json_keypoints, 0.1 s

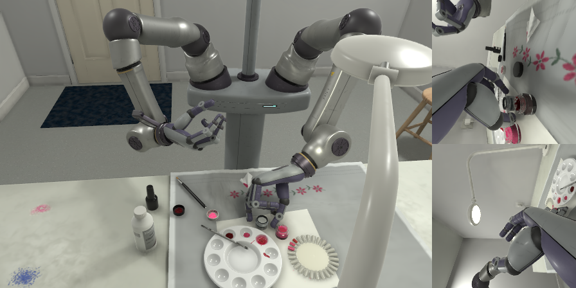R 515 -115 972, -23 75 62, 88 43 -19, 46, tips 16 20 136, 25 83 138, 5 82 138, -11 30 89. L 669 10 766, 64 -19 -75, 14 98 -13, 20, tips 16 -21 137, 25 -80 138, 6 -36 98, -11 -30 88. Camera 1174 -88 1372, -80 -3 -60, -4 100 1
{"right": {"points": [543.0, -205.1, 897.1, 486.5, -129.4, 978.0, 544.4, -101.1, 965.2], "thumb": [16.2, 20.4, 136.5], "index": [25.3, 82.7, 138.0], "middle": [5.5, 82.4, 137.6], "ring": [-10.8, 30.3, 88.6]}, "left": {"points": [592.9, 32.9, 856.2, 672.1, 29.8, 763.9, 666.3, -9.9, 769.1], "thumb": [16.4, -21.2, 136.9], "index": [25.1, -80.1, 138.2], "middle": [5.5, -36.1, 98.2], "ring": [-10.9, -30.3, 87.9]}}

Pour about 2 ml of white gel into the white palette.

{"right": {"points": [543.0, -205.2, 897.0, 486.6, -129.4, 977.9, 544.4, -101.1, 965.2], "thumb": [16.0, 20.6, 136.4], "index": [25.3, 82.5, 138.1], "middle": [5.5, 82.9, 137.3], "ring": [-10.9, 30.8, 88.4]}, "left": {"points": [592.9, 32.7, 854.4, 672.1, 29.6, 762.1, 666.3, -9.8, 767.2], "thumb": [16.4, -20.5, 136.9], "index": [25.2, -80.2, 138.2], "middle": [5.5, -36.0, 98.9], "ring": [-10.9, -30.3, 88.0]}}
